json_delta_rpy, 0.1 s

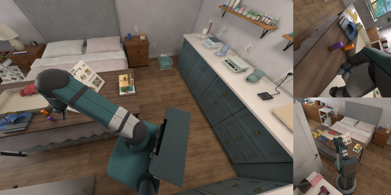R 684 -11 942, 10 -28 -96, 94 35 0, 30, tips 15 24 125, 21 70 125, 4 70 125. Base. Head -70 55. Camera -35 105 1648, 20 -54 -82, -94 -34 0

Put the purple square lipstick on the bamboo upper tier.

{"arm": {"position": {"x": 20.0, "y": 11.7, "z": -1.7}, "rotation": {"roll": -0.3, "pitch": -0.2, "yaw": 1.7}}}
